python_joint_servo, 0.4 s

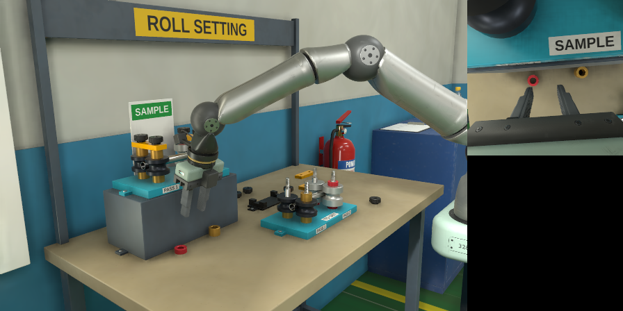R joints 48 49 9 66 -23 55 58, 512 -515 955, 0 -29 -96, -100 -1 1, 41. Torso joints 518. Base. Camera 1135 193 1272, -72 -66 -20, -67 74 -3
arm.servo_j([0.845, 0.861, 0.153, 1.158, -0.401, 0.964, 1.007])
arm.gripper.move(0.041)
torso.move(0.518)
base.move(0.000, 0.000, 0.000)

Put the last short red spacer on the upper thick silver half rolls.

arm.servo_j([0.814, 1.015, 0.148, 1.008, -0.438, 0.946, 1.051])
